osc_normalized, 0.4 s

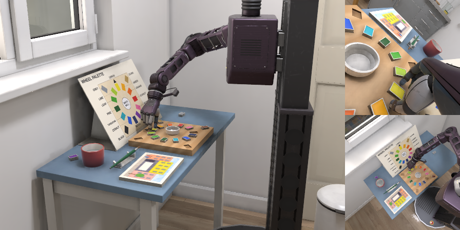R 417 -88 39, 0 1 -100, 22 98 1, 20, tips 12 16 104, 12 60 105, 6 37 61, -9 34 53, -18 33 48. Base. Camera 56 1474 623, 17 -93 -31, -98 -17 -1

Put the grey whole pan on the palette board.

[-0.048, -0.169, 0.138, 0.000, 0.000, 0.000, 0.28, 0.002, -0.035, 0.000, 0.002, 0.048, 0.000, 0.000, 0.000, 0.000, 0.001, -0.001, 0.013, 0.005, 0.000, 0.008, 0.000, 0.000, 0.000]
